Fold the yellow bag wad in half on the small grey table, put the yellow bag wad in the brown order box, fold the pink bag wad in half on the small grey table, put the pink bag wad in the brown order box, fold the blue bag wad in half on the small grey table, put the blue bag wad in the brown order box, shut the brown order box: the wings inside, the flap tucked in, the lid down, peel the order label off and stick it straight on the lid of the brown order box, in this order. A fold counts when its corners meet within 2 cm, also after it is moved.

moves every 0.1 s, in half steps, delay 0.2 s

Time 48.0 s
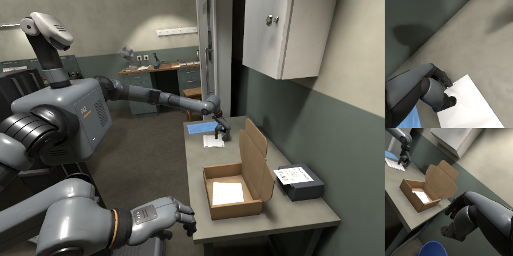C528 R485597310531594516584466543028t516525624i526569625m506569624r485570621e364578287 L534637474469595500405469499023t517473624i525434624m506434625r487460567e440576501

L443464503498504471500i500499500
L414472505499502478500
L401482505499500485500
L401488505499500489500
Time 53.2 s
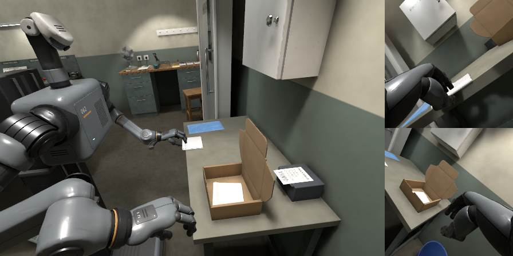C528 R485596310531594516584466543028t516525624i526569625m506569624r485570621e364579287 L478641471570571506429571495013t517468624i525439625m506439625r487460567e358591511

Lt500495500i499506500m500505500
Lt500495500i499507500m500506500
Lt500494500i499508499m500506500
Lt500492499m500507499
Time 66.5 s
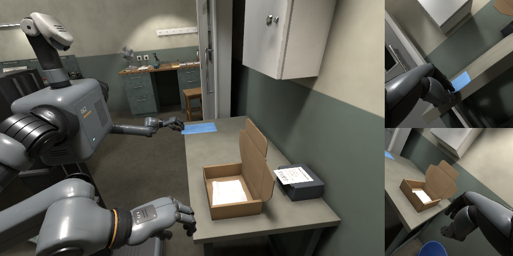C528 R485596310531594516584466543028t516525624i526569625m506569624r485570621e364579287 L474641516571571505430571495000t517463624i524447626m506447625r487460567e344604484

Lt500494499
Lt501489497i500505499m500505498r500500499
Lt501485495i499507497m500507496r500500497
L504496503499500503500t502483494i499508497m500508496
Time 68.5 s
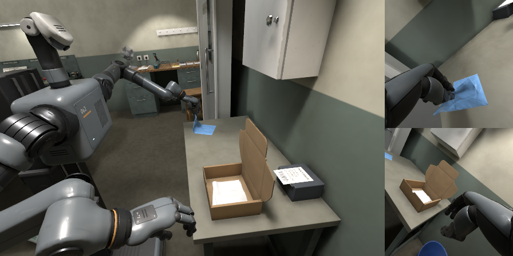C528 R485596310531594515584465543028t516525624i526569625m506569624r485570621e364578287 L500614517512599500401512498000t516460624i524448625m506451625r486457556e386537530

L511498494
L502498499
hold
hold
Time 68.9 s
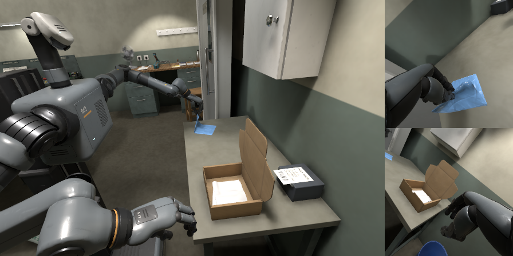C528 R485597310531594515584466543028t516525624i526569625m506569624r485570621e364578287 L503614516503600500400503499000t516460624i524448625m506451625r486457556e391543531

hold
hold
L504502498
L516510496501506506500
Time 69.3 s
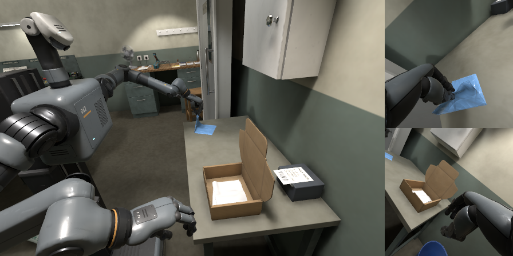C528 R485597310531594516584466543028t516525624i526569625m506569624r485570621e364578287 L503614517503600500400503499000t516460624i524448625m506451625r486457556e391543531

L531522490501514515500
L544532485501522520500
L552538483502524521500
L554546482503522523500
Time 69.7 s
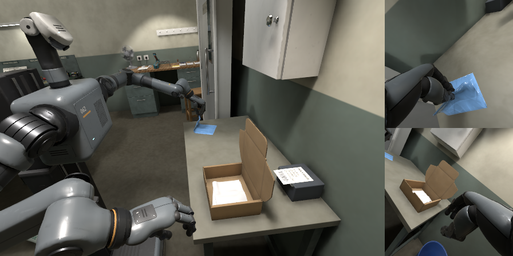C528 R485596310531594515584465543028t516525624i526569625m506569624r485570621e364578287 L507617515496600501400496507000t516460624i524449625m506451625r486457556e396549530

L553554481504518525500
L550562483504510525500
L545562487505504522500
L536550492506500515500
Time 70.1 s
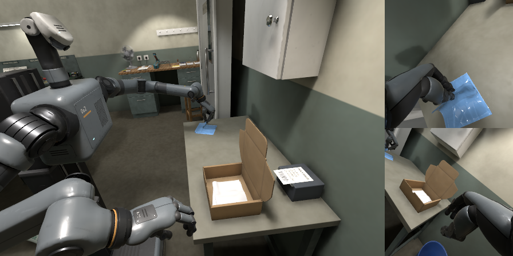C528 R485596310531594515584466543028t516525624i526569625m506569624r485570621e364578287 L519628511478597504405478521000t516460624i524449625m506451625r486457556e415563524

L527534495506500511500
L512516498503500505500
L504504500
hold
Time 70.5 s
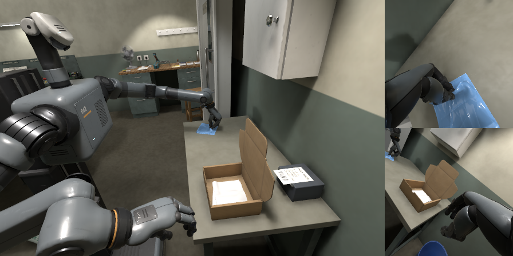C528 R485597310531594515584466543028t516525624i526569625m506569624r485570621e364578287 L526638509466594508409466522000t516460624i524449625m506451625r486457556e431569513

hold
L500500500
Lt502492497i500503498m500501498r500501502
Lt501503499i501494501m500492500r500501505
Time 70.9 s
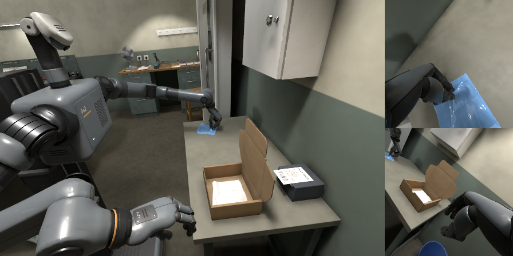C528 R485596310531594515584466543028t516525624i526569625m506569624r485570621e364578287 L526638510467594508409466521000t516460624i524449625m506451625r486457556e432570512

Lt501510499i501488500m500486500r500502509
Lt501511500i501487500m500486500r500502508
Lt500509500i501490499r500501505
Lt500504500i500496499m500496500r500500503
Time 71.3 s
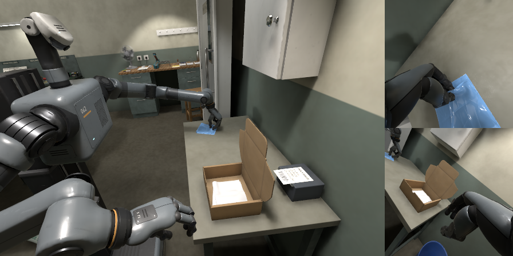C528 R485596310531594516584466543028t516525624i526569625m506569624r485570621e364578287 L526638510467594508408466521007t517465623i524442625m506442625r487459563e432570512

hold
L500498500t500502500i500498500m500498500r500500501
L505488497498506492500t500508500i501493500m500493500
L510476497495510482500t500511500i501490500m500490500
L496466502493510474500t500509500
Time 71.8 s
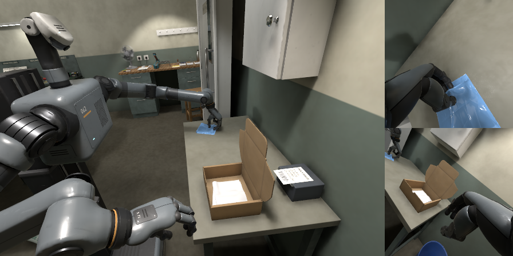C528 R485596310531594516584466543028t516525624i526569625m506569624r485570621e364578287 L526638510467594508408466521020t517471623i525435624m506435625r487460567e432570512

L477460508491510471500
L448462521492506472500
L423470530493502479500e396460556
L411480532494500485500e396442547
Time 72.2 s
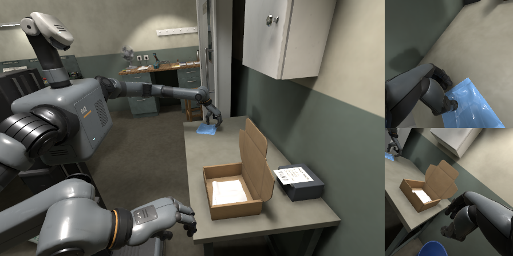C528 R485597310531594516584466543028t516525624i526569625m506569624r485570621e364578287 L525631510484599505406484530039t517481623i526426624m506425625r487460567e422568519

L408486531494500489500
L425492524496500493500
L448496517497500495500
L473498510
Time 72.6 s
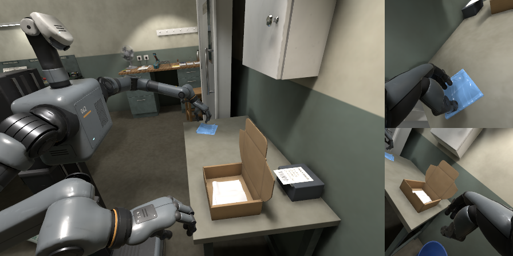C528 R485596310531594516584466543028t516525624i526569625m506569624r485570621e364578287 L510627515497600502405497531040t517482623i526425624m506425625r487460567e399557530

hold
hold
hold
L508522498
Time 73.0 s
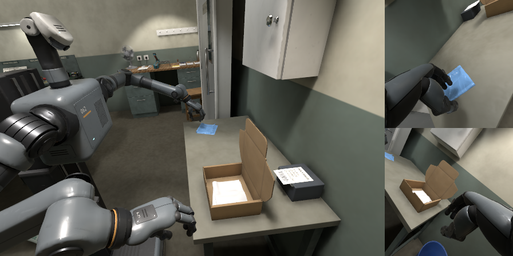C528 R485596310531594516584466543028t516525624i526569625m506569624r485570621e364578287 L500626518501600500405501531040t517482623i526425624m506425625r487460567e393550531

L515542494
L517550493
L516548496
L510538497
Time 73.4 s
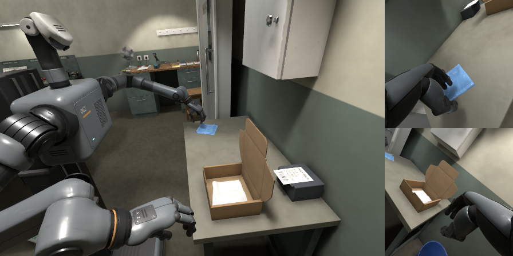C528 R485596310531594516584465543028t516525624i526569625m506569624r485570621e364578287 L502630518500600500405500531040t517482623i526425624m506425625r487460567e395555530

L501528497500498500500
L487514498500494500500
L475504495500492500500
L460500494500486500500
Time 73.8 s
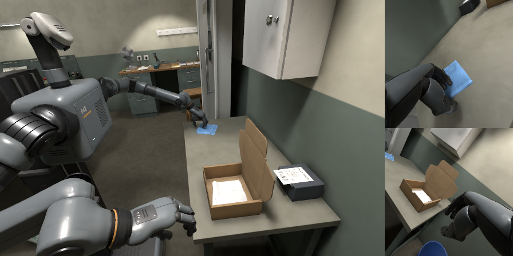C528 R485597310531594515584466543028t516525624i526569625m506569624r485570621e364578287 L504638517500600500405500531040t517482623i526425624m506425625r487460567e397562529

L452500494500482500500
L443500492500480500500
L440502489500480500500
L438500490500478500500
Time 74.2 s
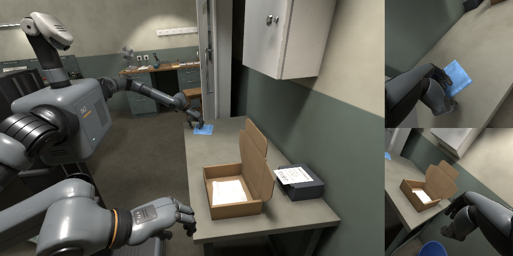C528 R485597310531594516584466543028t516525624i526569625m506569624r485570621e364578287 L496639516500600500402500521040t517482623i526425624m506425625r487460567e391557530

L438500490500478500500
L442502490500480500500
L450502491500482500500
L460500494500484500500
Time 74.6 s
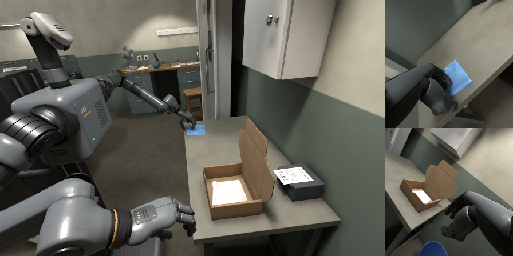C528 R485597310531594516584466543028t516525624i526569625m506569624r485570621e364578287 L483639514500600500400500505040t517482623i526425624m506425625r487460567e380550531

L471500497500488500500e474496498
L483498498500494491500e465514494
L491496500501498481500
L494500501502500474500
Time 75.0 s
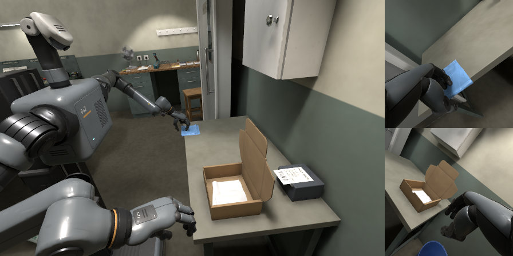C528 R485596310531594516584465543028t516525624i526569625m506569624r485570621e364578287 L474639512501600500400501493040t517482623i526425624m506425625r487460567e372549530

L495506503503500467500
L493510504503500464500
L494512501503500464500t500498500i500501500m500501500
L496512500503500462500t500496500m500502500r500500499
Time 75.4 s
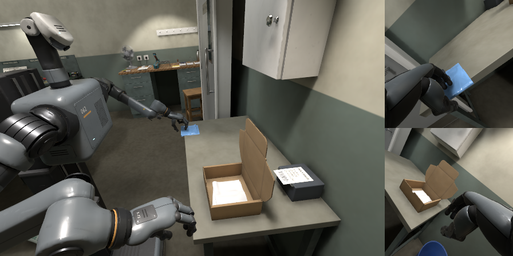C528 R485596310531594516584466543028t516525624i526569625m506569624r485570621e364578287 L473639512520598501402520492040t517482623i526425624m506425625r487460567e358564524

L498512501503500462500t500498500r500500499
L501512502503500464500t500498500m500501500
L503510501503498464500t501495499i500502500m500503499r500500499
L504510500503498464500t500497500i500504500m500504500r500500501
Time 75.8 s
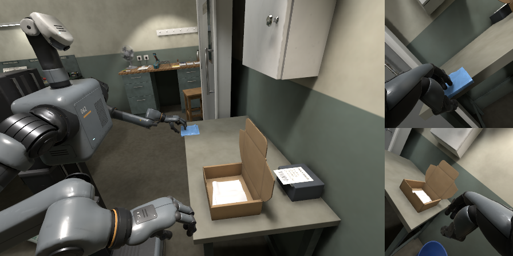C528 R485596310531594516584466543028t516525624i526569625m506569624r485570621e364578287 L473641512547588503412547493036t517479623i526426624m506427625r487460566e344588505

L506508499503500467500t500497500m500505500r500500501
L502504499500500479500t500498501i500504501
L500500500t500497500i500504500m500504500
L498498501t500497500i500504500m500505500
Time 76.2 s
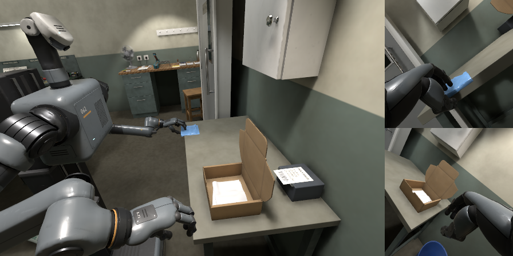C528 R485596310531594515584466543028t516525624i526569625m506569624r485570621e364578287 L475642512568573506427568495030t517476623i526429624m506430624r487460567e344605482

L498496501t500496500i499506500
L498496501m500505500
L498496501t500496500i500505500m500505500
L497496499t500496500i499506500m500505500
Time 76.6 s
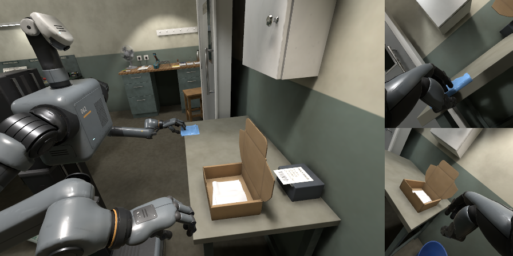C528 R485596310531594515584466543028t516525624i526569625m506569624r485570621e364578287 L475642512571571506430571494021t517473623i525434625m506436624r487460567e344606480

Lt500496500i499506500m500505500
Lt500496500i499506500m500505500
Lt500496500i499506500m500505500
Lt500495500i499506500m500505500
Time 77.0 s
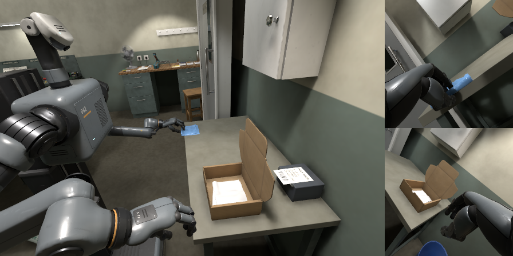C528 R485596310531594516584466543028t516525624i526569625m506569624r485570621e364578287 L475641512570571506430571494011t517468624i525441625m506441625r487460567e344606480

Lt500495500i499507500m500505500
Lt500494500i499508499m500506500
Lt500493499m500507499
Lt500494498m500503498
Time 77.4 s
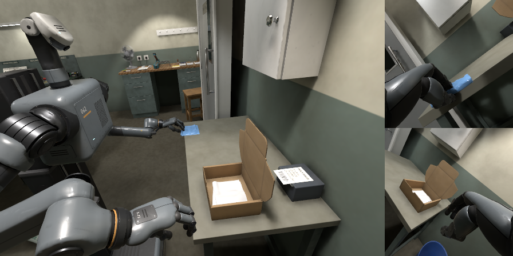C528 R485596310531594516584466543028t516525624i526569625m506569624r485570621e364578287 L475641512571571506430571494004t517466624i524446626m506445625r487460567e344606480

Lt501489497i499507498m500505497r500500499
Lt502485495i499509497m500507496r500500497
L500502500t502484496
Lt502484495i499509497r500500497
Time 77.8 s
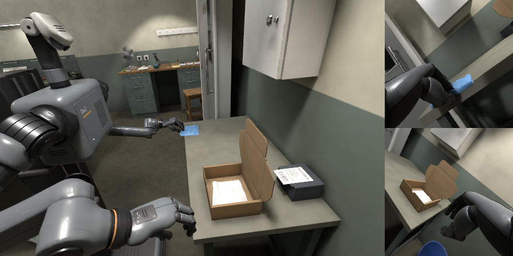C528 R485597310531594516584465543028t516525624i526569625m506569624r485570621e364578287 L475641512571571506430571494002t516466625i524448625m506447625r487460566e343606480

Lr500500497
Lr500500497
Lr500500497
Lr500500497
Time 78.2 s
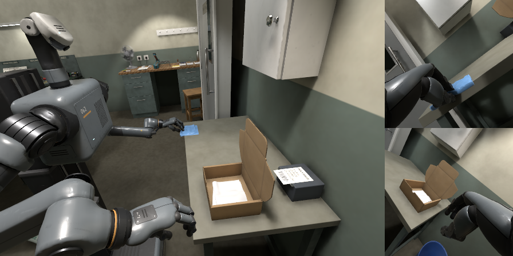C528 R485596310531594516584465543028t516525624i526569625m506569624r485570621e364578287 L475641512571571506430571494000t516466625i524449625m506449625r487460562e343606480

L504488500
L510464497r500499497
L517438493
L520418491
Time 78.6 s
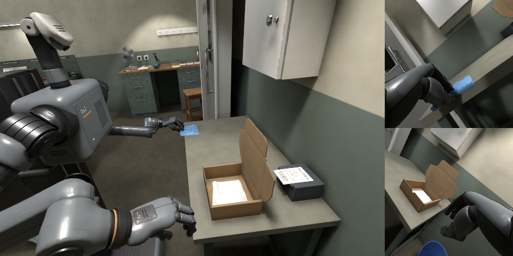C528 R485597310531594516584466543028t516525624i526569625m506569624r485570621e364579287 L475639512570571506429571494000t516466625i524449625m506450624r487460559e343605480

L524412481r500499499
L526416468
L529430448500502500500r500499499
L531446427502504499500
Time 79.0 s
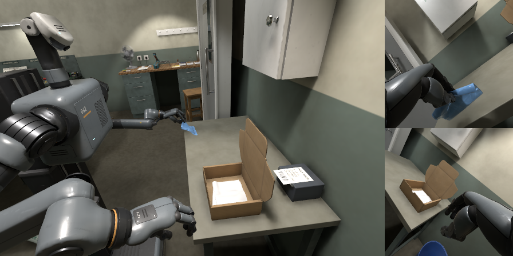C528 R485596310531594515584466543028t516525624i526569625m506569624r485570621e364578287 L480621508570571506429570494000t516466625i524449625m506450624r487458557e342601488

L531462413501504497500e525516505
L531474406499504498500e532524496
L530482404500506500500e537530489
L530484404e542532485
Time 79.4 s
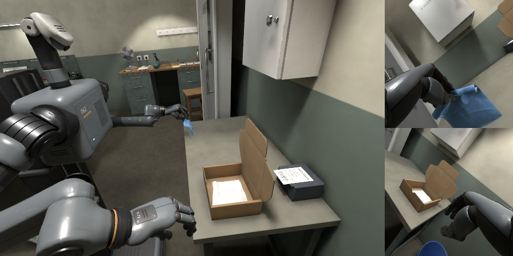C528 R485597310531594515584466543028t516525624i526569625m506569624r485570621e364579287 L486610492571570504430571496000t516466625i524449625m506450624r486458556e346601493

L530484403500504500500e548532483
L528482404500506500500e551534482
L529482405498506501500e556534477
L530484403e560532472
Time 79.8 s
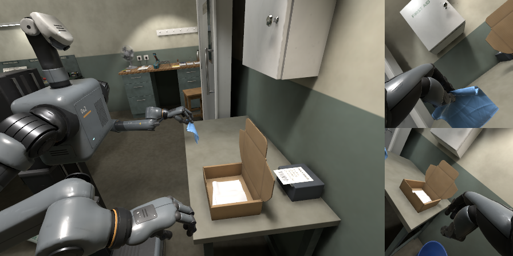C528 R485596310531594515584466543028t516525624i526569625m506569624r485570621e364578287 L493607470571571502429571499000t516466625i524449625m506450624r486457556e356608489

L530484403500504500500
L530484404500506500500
L529484405500506500500
L528482404
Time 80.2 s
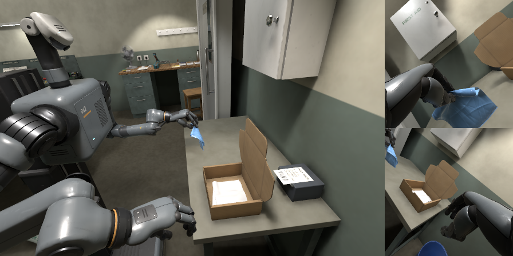C528 R485596310531594515584466543028t516525624i526569625m506569624r485570621e364578287 L499603448571571500429571501000t516466625i524449625m506450624r486457556e369615483

L528482404497504499500
L530484403497506499500e569510459
L532486403500506500500e587498490
L536488406500508500500e597490503
